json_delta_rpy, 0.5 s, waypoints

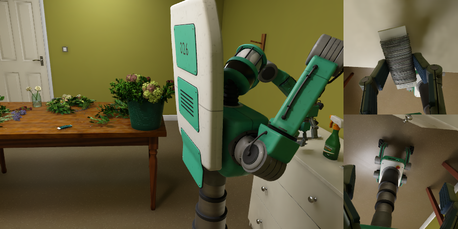R 401 -16 1073, 0 0 -100, 0 -100 0, 116. L 600 215 910, 0 0 -100, 15 -99 0, 39. Base. Camera -423 -905 1474, 23 92 -30, 97 -24 3

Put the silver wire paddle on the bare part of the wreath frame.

{"right": {"position": {"x": -0.4, "y": -0.1, "z": 0.1}, "rotation": {"roll": 0.0, "pitch": -0.1, "yaw": 0.0}}, "left": {"position": {"x": -129.1, "y": 64.6, "z": 110.3}, "rotation": {"roll": 0.1, "pitch": 0.4, "yaw": -1.9}, "grip": 0.26}, "base": {"forward": -1.1, "left": 0.9, "turn_left": 0.0}}
